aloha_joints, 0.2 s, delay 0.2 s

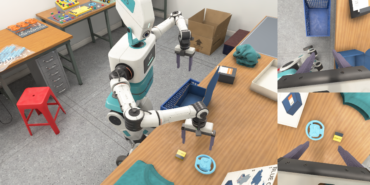R joints 95 55 -97 91 -90 83 -53, 517 -323 96, 7 0 -100, -100 2 -7, 128. L joints 110 69 -98 138 -80 91 -33, 315 251 157, 5 0 -100, 98 -20 5, 77. Torso joints 315. Base. Camera 517 -1008 1058, -31 67 -67, 93 37 -6
[1.926, 1.196, -1.718, 2.402, -1.400, 1.583, -0.576, 0.60, 1.650, 0.955, -1.699, 1.591, -1.573, 1.450, -0.920, 1.00, 0.315, 0.000, 0.000, 0.000]

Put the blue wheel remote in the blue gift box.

[1.924, 1.196, -1.718, 2.402, -1.400, 1.582, -0.576, 0.60, 1.623, 0.810, -1.684, 1.154, -1.512, 1.506, -1.261, 1.00, 0.315, 0.000, 0.000, 0.000]
